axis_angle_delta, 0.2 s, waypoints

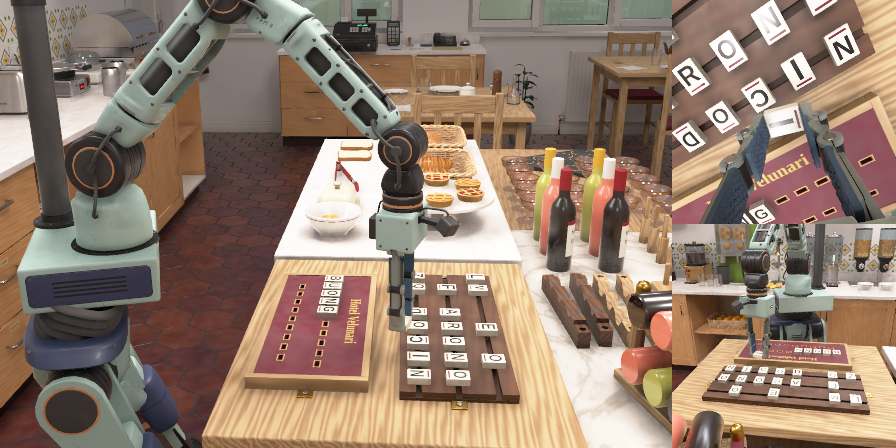R 484 -234 78, 0 0 -100, -55 -83 0, 35. Base. Camera 131 -1329 629, 21 92 -33, 97 -22 -1

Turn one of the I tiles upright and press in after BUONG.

position: -2.6 3.0 0.1; rotation: 0.00 0.00 -1.00 24.0; gripper: 2.6
base: 0.0 0.0 0.0
